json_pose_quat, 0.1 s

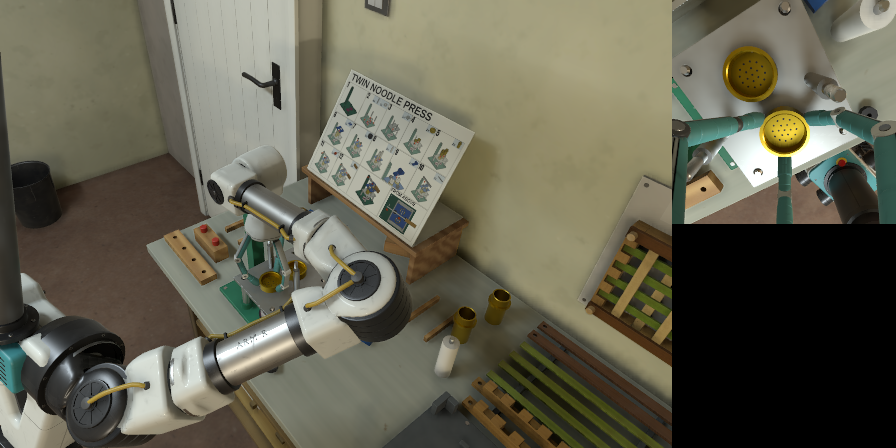R 522 -110 126, 1 -1 -100, -96 -28 0, 45, tips 0 -29 199, 26 15 199, -25 15 199. Base. Camera -28 -647 929, 64 43 -64, 58 -81 4
{"arm": {"position": [0.522, -0.110, 0.126], "rotation": [0.003, 0.799, -0.602, 0.008], "gripper": 0.045, "thumb": [0.000, -0.029, 0.199], "index": [0.026, 0.015, 0.199], "middle": [-0.025, 0.015, 0.199]}, "base": [0.000, 0.000, 0.000]}

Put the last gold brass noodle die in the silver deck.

{"arm": {"position": [0.522, -0.109, 0.121], "gripper": 0.031, "thumb": [0.000, -0.010, 0.194], "index": [0.000, -0.001, 0.190], "middle": [-0.001, 0.002, 0.191]}}
